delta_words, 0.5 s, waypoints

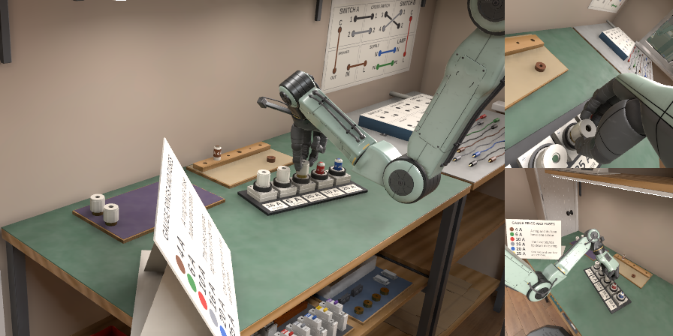R 187 635 1605, 1 100 0, 51 -1 86, 28, tips 20 31 148, 31 79 150, 8 79 150, -14 52 67. Base. Camera 723, 3 38 92, 100 -8 0

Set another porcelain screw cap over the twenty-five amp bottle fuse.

R right 0 ccw 36 open 7t500497500i500503500m500504500r500499503 B500500500
